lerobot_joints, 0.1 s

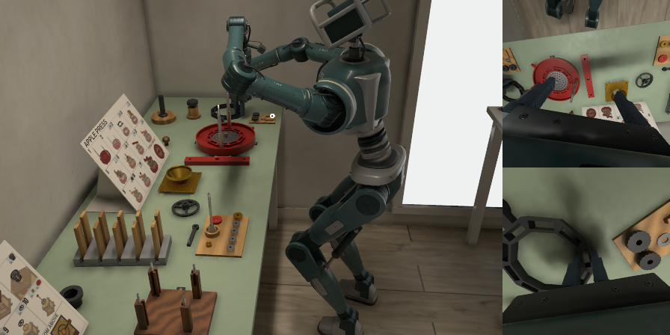R joints 93 20 -125 46 -63 68 115, 621 -244 15, 1 0 -100, -99 10 -1, 19. L joints 123 39 -92 101 -61 103 -114, 399 152 330, 0 0 -100, 0 100 0, 110. Torso joints 326. Base. Camera -407 1638 973, 40 -77 -51, -90 -44 -4
{"right_j1.pos": 92.9, "right_j2.pos": 20.2, "right_j3.pos": -124.9, "right_j4.pos": 45.7, "right_j5.pos": -63.3, "right_j6.pos": 68.0, "right_j7.pos": 115.5, "right_grip.pos": 17, "left_j1.pos": 123.3, "left_j2.pos": 38.8, "left_j3.pos": -91.8, "left_j4.pos": 101.4, "left_j5.pos": -60.5, "left_j6.pos": 103.3, "left_j7.pos": -114.3, "left_grip.pos": 100, "t1.pos": 326.4, "forward.pos": 0.0, "left.pos": 0.0, "turn_left.pos": 0.0}

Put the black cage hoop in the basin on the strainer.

{"right_j1.pos": 94.7, "right_j2.pos": 20.9, "right_j3.pos": -124.9, "right_j4.pos": 47.4, "right_j5.pos": -63.4, "right_j6.pos": 69.1, "right_j7.pos": 116.3, "right_grip.pos": 0, "left_j1.pos": 123.3, "left_j2.pos": 41.1, "left_j3.pos": -91.6, "left_j4.pos": 102.1, "left_j5.pos": -61.0, "left_j6.pos": 104.1, "left_j7.pos": -115.6, "left_grip.pos": 100, "t1.pos": 326.5, "forward.pos": -0.2, "left.pos": 0.1, "turn_left.pos": 0.0}
